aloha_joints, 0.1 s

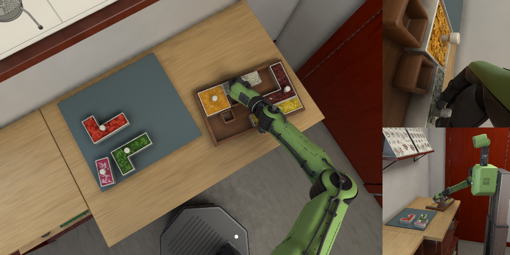R joints -21 61 74 -4 4, 421 -645 66, 34 -71 -61, 90 44 -1, 14, tips 15 30 124, 24 56 126, 7 61 125, -10 43 55. Torso joints 826. Base. Camera 330 -248 1079, 12 -14 -98, -75 -66 0
[-0.366, 1.059, 1.285, -0.073, 0.075, 0.14, 0.015, 0.030, 0.124, 0.024, 0.056, 0.126, 0.007, 0.061, 0.125, -0.010, 0.043, 0.055, 0.826, 0.000, 0.000, 0.000]

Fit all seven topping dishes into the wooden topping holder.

[-0.370, 1.064, 1.289, -0.076, 0.080, 0.20, 0.014, 0.026, 0.124, 0.024, 0.060, 0.126, 0.007, 0.065, 0.125, -0.010, 0.042, 0.056, 0.826, 0.000, 0.000, 0.000]
